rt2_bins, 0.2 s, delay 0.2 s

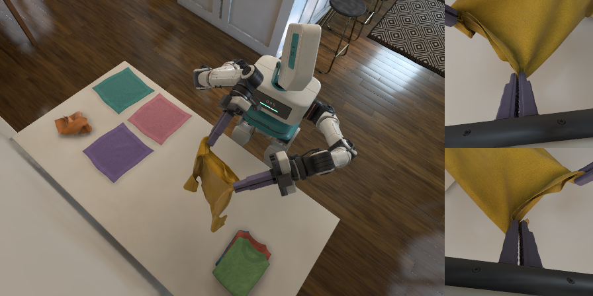R 604 -53 1355, 92 -1 -39, 32 60 73, 4. L 688 103 1354, 66 -67 -34, 22 61 -76, 3. Base. Camera 989 159 2128, -44 -19 -88, -54 84 9

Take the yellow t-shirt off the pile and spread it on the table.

0 128 129 128 128 128 128 252 128 128 128 128 128 128 254 121 128 120
